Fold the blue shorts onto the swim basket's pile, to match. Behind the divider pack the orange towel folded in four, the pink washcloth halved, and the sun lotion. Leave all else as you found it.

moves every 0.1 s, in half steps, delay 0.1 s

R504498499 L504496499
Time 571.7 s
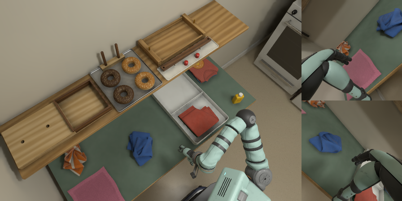C564 R546805316500600500439500579081t513490603i518589604m503590605e615753349 L467807251501600500561500421081t513510603i518411604m503410605e487799168

R523498518500504500500
R552496548500512500500
R571496567500516500500 L504496501
R576498570500516500500
R574498570500516500500
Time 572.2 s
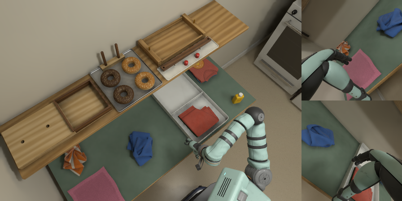C564 R559805329500600500447500585081t513490603i518589604m503590605e632755354 L467807251501600500561500421081t513510603i518411604m503410605e487799168

R573496568502518499500
R573496568502518499500
R573496568500516500500
R574498570499516498500
R574498570501516497500
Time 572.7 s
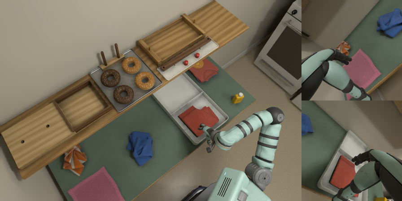C564 R578805349500600499461500592081t513490603i518589604m503590605e658762354 L467807250501600501561500421081t513510603i518411604m503410605e487799168

R574498570502518499500
R573496568502518499500
R573496568502516499500
R571498569502516499500
R572496571502518499500
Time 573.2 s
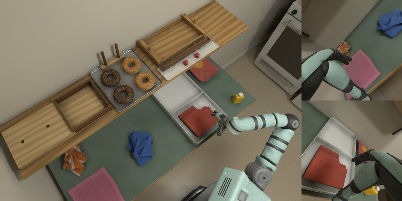C564 R596805367499600500475500597081t513490603i518589604m503590605e675769349 L467807251501600500561500421081t513510603i518411604m503410605e487799168

R571496569500518500500
R571498569500516500500
R573498568501516497500
R573496568501516497500
R571496569502516499500
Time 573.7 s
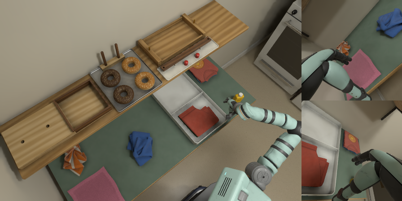C564 R615805387500600499491501600081t513490603i518589604m503590605e687776342 L467807251501600500561500421081t513510603i518411604m503410605e487799168

R571496567502518499500
R571496569502518499500
R550498551502512499500
R521498520
hold
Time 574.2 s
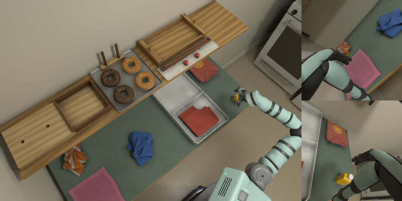C564 R631805403500600499504501600081t513490603i518589604m503590605e691778338 L467807251501600500561500421081t513510603i518411604m503410605e487799168

hold
R499496498
hold
hold
R501494497
hold
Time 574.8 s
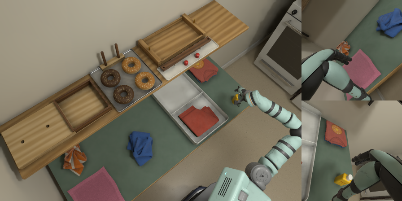C564 R631804403500600500504500600081t513490603i518589604m503590605e691778338 L467807251501600500561500421081t513510603i518411604m503410605e487799168

hold
R497498497500498500500
R481502487500488500500
R463504478500476500500
R454506475500470500500
